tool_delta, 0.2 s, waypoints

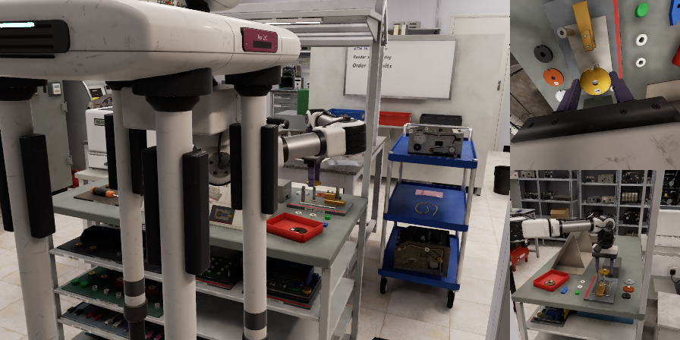R 214 422 1479, 1 100 0, -42 0 -91, 53. Base. Camera 514, 0 25 97, 100 -1 0

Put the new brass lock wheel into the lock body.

R500500504500500500490 B500500500
